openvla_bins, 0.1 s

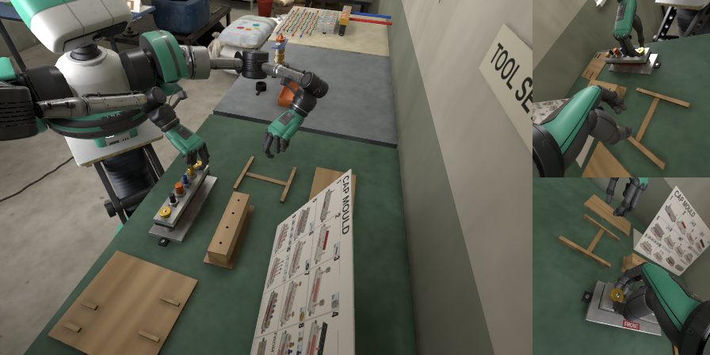R -217 -44 909, -3 72 69, 90 33 -30, 21, tips 13 29 124, 25 66 126, 6 63 125, -10 43 56, -22 42 51. L 31 -84 905, -5 71 70, 80 -39 46, 31, tips 15 -24 125, 24 -70 126, 7 -70 126, -10 -40 66, -21 -39 60. Base. Camera 702, 4 -72 -70

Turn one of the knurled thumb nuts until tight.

128 128 128 128 128 128 62 128 128 128 128 129 128 128 129 128 128 128 128 128 128 128 128 128 128 128 128 128 83 128 128 128 128 128 128 128 128 128 128 128 128 128 128 128 128 128 128
